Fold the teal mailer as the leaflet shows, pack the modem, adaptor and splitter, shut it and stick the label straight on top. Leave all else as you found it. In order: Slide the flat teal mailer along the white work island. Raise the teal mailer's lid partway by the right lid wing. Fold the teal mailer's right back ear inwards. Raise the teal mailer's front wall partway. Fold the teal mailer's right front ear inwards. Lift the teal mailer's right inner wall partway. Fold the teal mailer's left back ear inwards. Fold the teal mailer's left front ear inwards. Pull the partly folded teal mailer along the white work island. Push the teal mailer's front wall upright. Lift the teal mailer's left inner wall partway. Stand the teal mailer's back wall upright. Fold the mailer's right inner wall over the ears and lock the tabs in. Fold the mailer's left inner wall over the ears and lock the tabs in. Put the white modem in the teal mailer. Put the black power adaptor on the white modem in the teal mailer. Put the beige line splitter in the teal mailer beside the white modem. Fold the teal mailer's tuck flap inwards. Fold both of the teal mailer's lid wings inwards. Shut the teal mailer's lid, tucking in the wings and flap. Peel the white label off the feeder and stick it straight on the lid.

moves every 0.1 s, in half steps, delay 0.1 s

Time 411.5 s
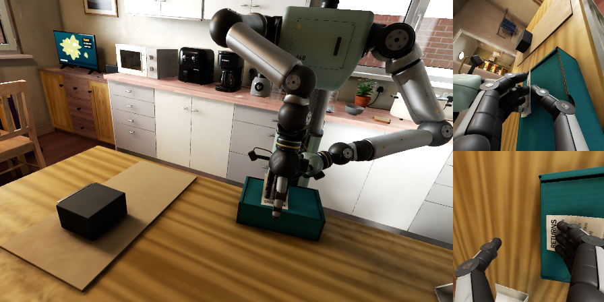C525 R542597376495598480521520596093t500443645i523555647m500554646r477555647e500494439 L551593407410527466509588546000t500510645i523488647m500496644r477489646e689556444

R500512504 L498498500
R500514504 L498498500
hold
Rm500501500
R500512502496500500500
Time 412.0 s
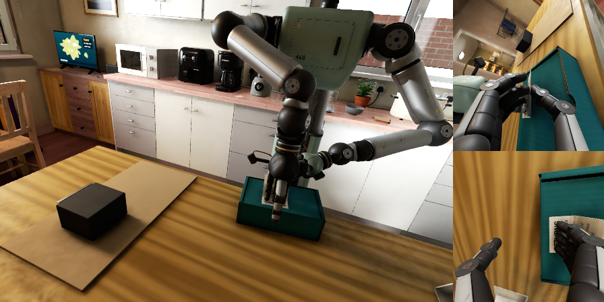C525 R542598376495598482521519596093t500443645i523555647m500554646r477554646e501494438 L551593406410526466509588546000t500510645i523488647m500496644r477489646e689556444

Rr500502500
R500512504m500501500 Lt500498499i500492500m500490502r500492500
Lt500496498m500489501
Lt500495497m500490501
Lt500495497m500488501
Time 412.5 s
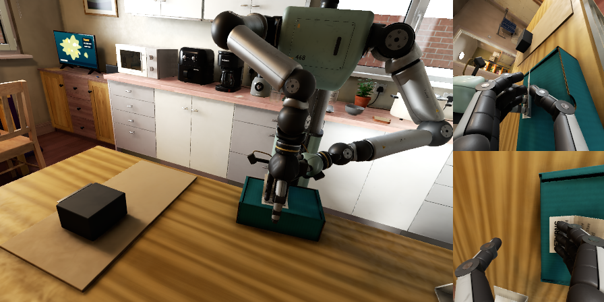C525 R542598376495598482521519596093t500444645i523555646m500554646r477554646e501495439 L551593406410526466509588546003t500507644i523481647m500487645r477482646e689557444

Rm500502501r500502501 Lm500492501
Lt500498499m500496501
Lt500499500
Lt500502501
Rr500502500 Lt500504503m500501500
